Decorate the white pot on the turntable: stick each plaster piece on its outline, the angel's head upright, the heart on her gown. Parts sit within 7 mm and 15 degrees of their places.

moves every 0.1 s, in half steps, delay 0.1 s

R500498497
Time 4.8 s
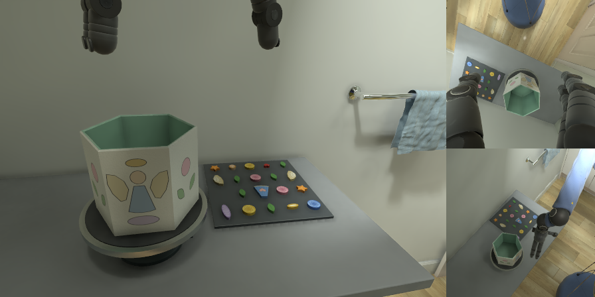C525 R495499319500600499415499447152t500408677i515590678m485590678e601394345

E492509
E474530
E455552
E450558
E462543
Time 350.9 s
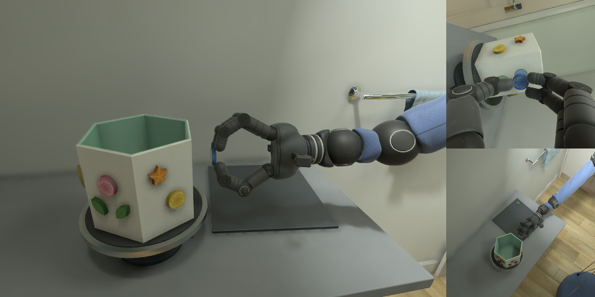C525 R499553359402500483495404526021t500476659i515520660m485520660e677491357

R466498494501502503500
R458498492
R462498492500502500500
R472498494e479506508
R483496495e484502506
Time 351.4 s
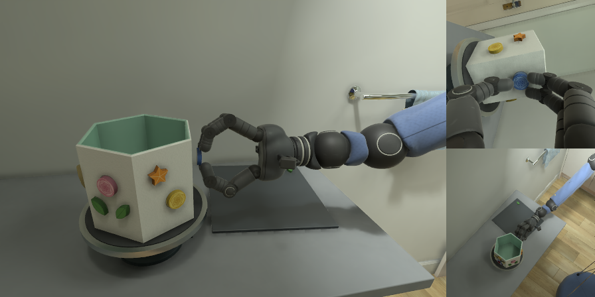C525 R492553358401499484497403526021t500476659i515520660m485520660e671494358

R489496495e489502504
R493496495
R493496495
hold
hold
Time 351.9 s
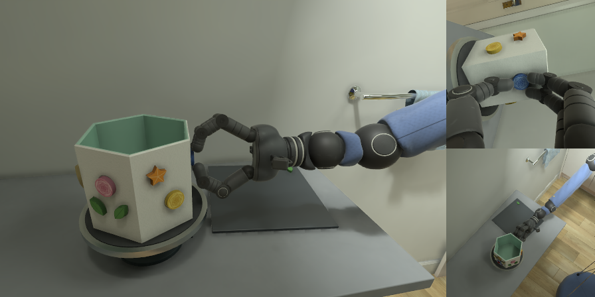C525 R489553358401499484497403526021t500476659i515520660m485520660e669494360

hold
Rt500504498i500497499m500497499
Rt500501500i500499500m500499500
Rt500499500i500501500m500501500
Rt500498500i500503500m500503500
R499498497t500497500
hold
Rt500500499i500502500m500502500
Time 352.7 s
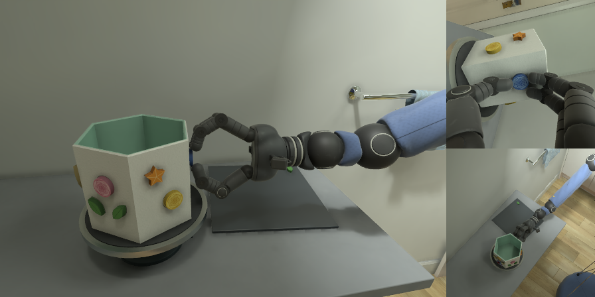C525 R489552358401499484497403526025t500474659i515522660m485522660e668494360

Rt500501500
R503498499
R520498504
R540502513501500498500
R560512537502500490500
R570522559503500479500e545446498
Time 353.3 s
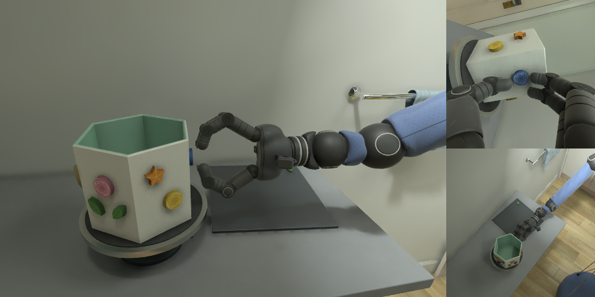C525 R493553359401500484496403526027t500474659i515524660m485524661e672493359

R573526576505500463500
R572526580509500449500
R570524579511500441500
R567524576510500439500e510408517
R566524577510498437500
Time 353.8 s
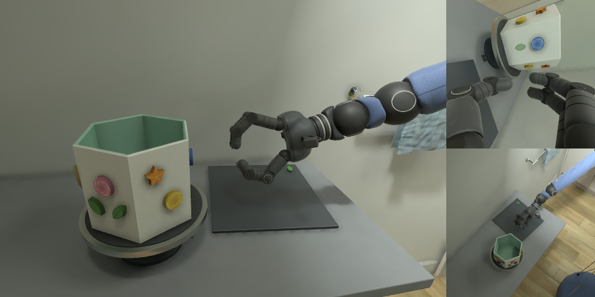C525 R512561378407533486465409521027t500474659i515524660m485524661e683474359

R565528581514496434500
R566530582517494431500
R569532585518494429500e417430549
R570532590519492427500e390432556
R570534590518492425500e365438558
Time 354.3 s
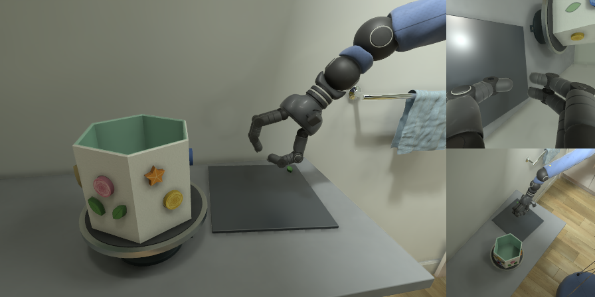C525 R531571400439579491421440510027t500474659i515524660m485524661e674456367

R570536590515494426500e349450554
R568538589512496433500e349470545
R565538581509500445500e368490531
R554534565507500464500e411502518
R541528546506500481500e447510512
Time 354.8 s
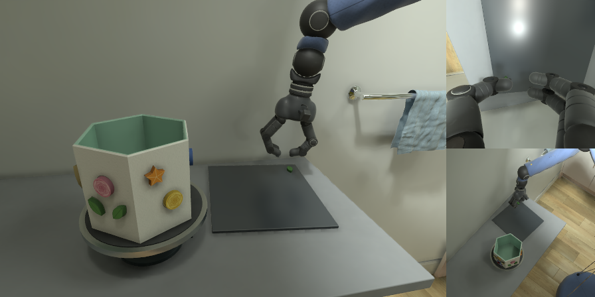C525 R551583424491600498400491502027t500474659i515524660m485524661e643445378

R523522523
R506510507
hold
R496500498
hold
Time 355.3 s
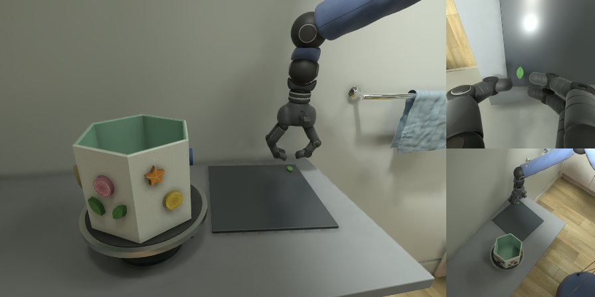C525 R557588431499600501400499502027t500474659i515524660m485524661e637447379

R499498497
hold
hold
R501508492498500499500t500505500i500494500m500495500
R503522488t500502499i500498499m500498499
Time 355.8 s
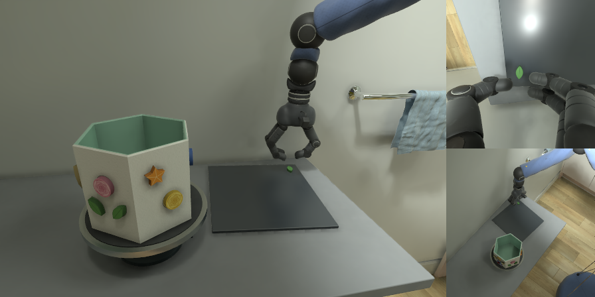C525 R557588431499600501400499502027t500474659i515524660m485524661e637447379

R503530488t500503500i500497500m500497500
R504528491t500500499i500499499m500499499
R503524493t500502499i500497499m500498499
R500518496500500500500t500499500i500499500m500499500
R499510497t500501500i500499500m500498500
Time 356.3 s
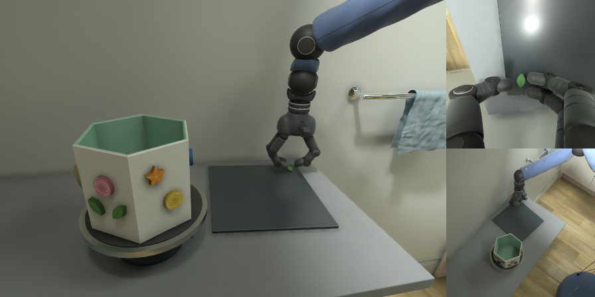C525 R558596429500600500400500502020t500478658i515520660m485520660e636451379

Rt500502501m500499501
Rt500501500i500499500m500499500
Rt500501500
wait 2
Rt500504500i500496500m500495500
hold
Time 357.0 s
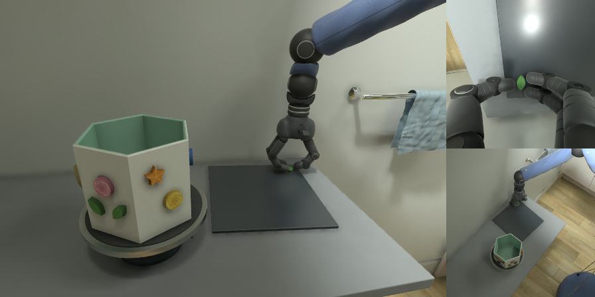C525 R558597429500600500400500502016t500480658i515519660m485518660e636452379

Rt500504500i500496500m500495500
Rt500503500i500496500m500495500
Rt500503500i500496500m500499500
Rt500498500i500496500m500500499
R500498496t500500499i500499500m500498499
Rt500502499i500498499m500497499
Rt500504498i500497498m500495498
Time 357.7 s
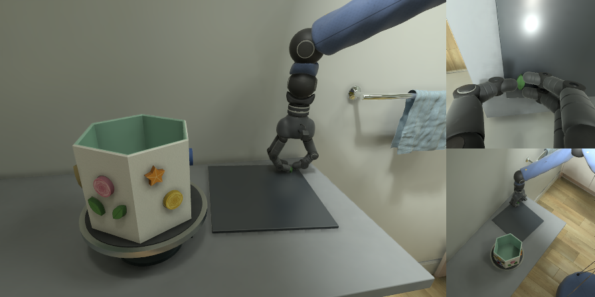C525 R557597429500600500400500502007t500483658i515513660m485514660e635452379

Ri500498498m500496498
hold
R501494498
R501492498m500495498
R499488497t500504498
R499480497
R499468497499502502500e502488501
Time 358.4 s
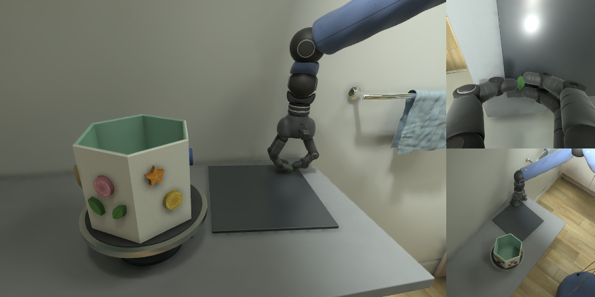C525 R558597429500600500400500502007t500483658i515513660m485514660e636452379

R497466492493508510500e524494495
R492472483487520525500e558510488
R482478466479528539500m500495497e585530481
R466472448474534545500e598536471
R451468428469536545500e593544469
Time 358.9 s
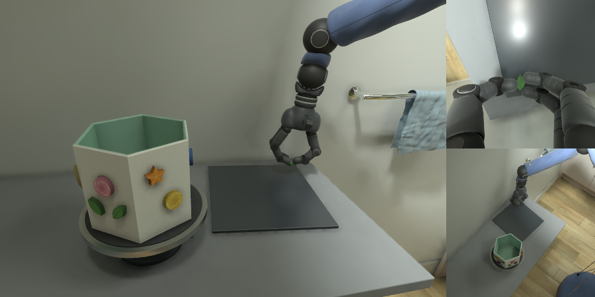C525 R555590426484598492402485515007t500483658i515513660m485514660e648451376

R438466413468536543500e581546470
R431464408467534540500e574548467
R428464407468530538500e561550470
R429466407469528536500e555550470
R428468407468528534500e545550472
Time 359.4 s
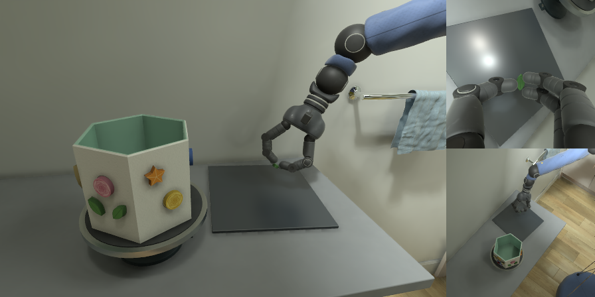C525 R539582405447582478422463550007t500483658i515513659m485513660e668461369

R428466407466526533500
R426466406466526533500
R428468407463526534500
R428468407460526535500e521564472
R426468410458526536500
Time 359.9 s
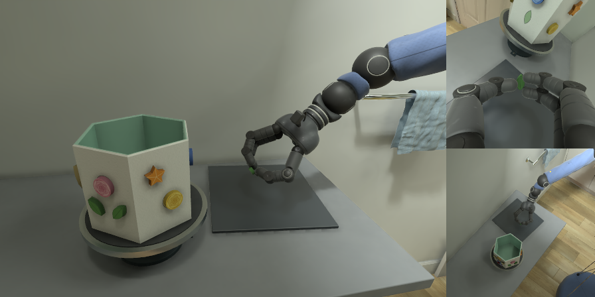C525 R519573381422557474448464577007t500483658i515513659m485513660e678475361

R429470414456526540500e506576472
R438476422454524541500t500505497i500499500e500586470
R451480439454524541500e496594463
R465486456457520538500e495594461
R479494473467516531500e494580464
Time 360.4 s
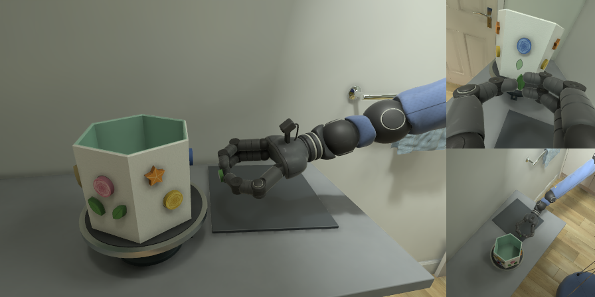C525 R503565362404519478475486596007t500483658i515513660m485514660e679493355

R489498486477510523500
R491500491
R490498493
R493498497
hold
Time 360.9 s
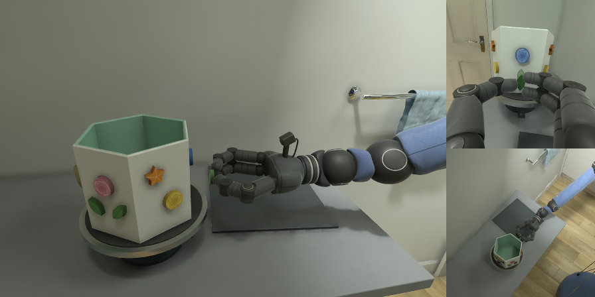C525 R499564359401500483483500599007t500484658i515513660m485514660e678505350

hold
hold
R483500495502500501500
R466502492504500502500
R458502490504500502500
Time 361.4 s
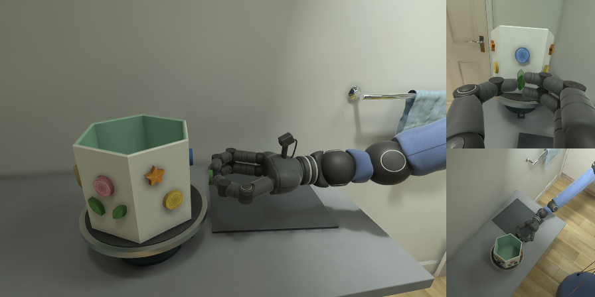C525 R498564359401500484484499599007t500484658i515513660m485514660e676506350

R462500492504500502500
R472498494
R483498495
R491498496
R493498497
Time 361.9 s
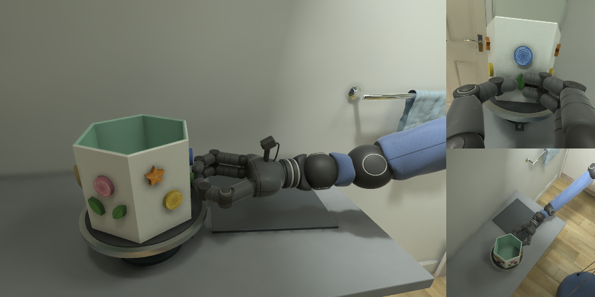C525 R489565357401499483483497599007t500484658i515513660m485514660e670510351

hold
hold
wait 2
Rt500503498i500499500
Rt500501499m500498499
Rt500499500i500501500m500501500
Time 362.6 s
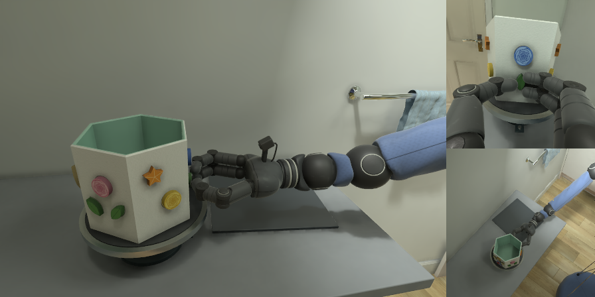C525 R488565357401499484484497599007t500483658i515513660m485514660e669510351

Rt500498500i500503500m500503500
Rt500497500
Rt500499500i500503500m500503500
R503496497
R522496501e515488500
R546498505e532478497
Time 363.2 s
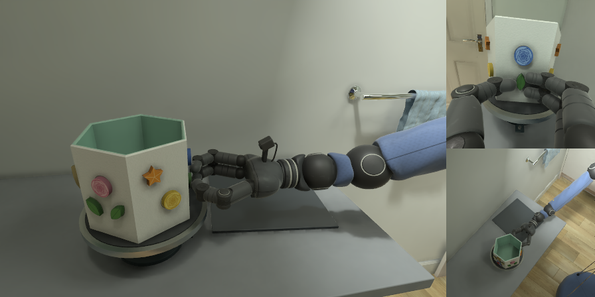C525 R489565357401499484484497599013t500481658i515517660m485517660e669510351

R573498513
R587498516
R590498520
R580498518e550468485
R557496514
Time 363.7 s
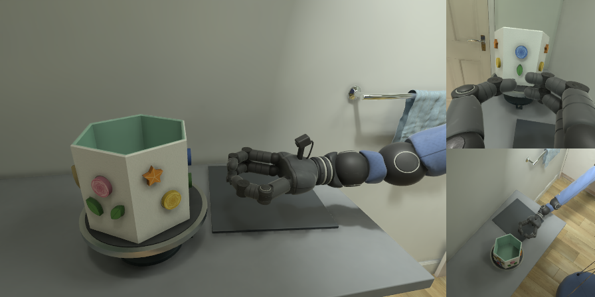C525 R509565362401499484484497599013t500482658i515517660m485517660e683503348

R534498508
hold
R503498499
hold
hold
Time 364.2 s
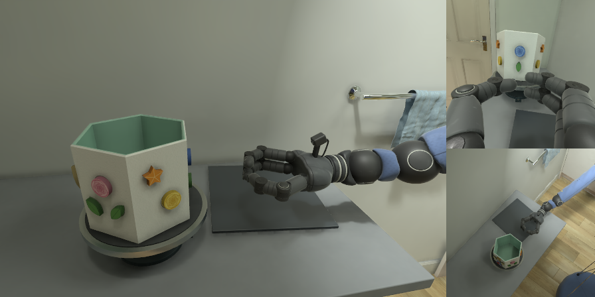C525 R516565364401499484484497599013t500482658i515517660m485517660e688499346

hold
hold
hold
hold
hold
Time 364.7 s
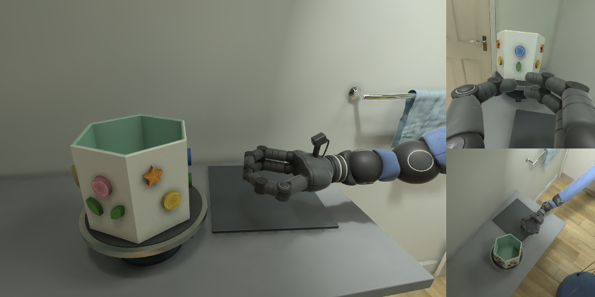C525 R516565364401499484484497599013t500482658i515517660m485517660e688499346

hold
hold
hold
hold
hold
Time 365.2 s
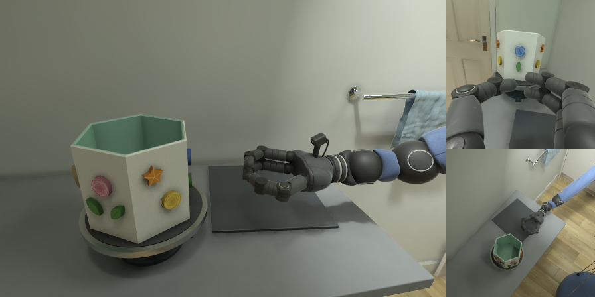C525 R516565364401499484484497599013t500482658i515517660m485517660e688499346

done
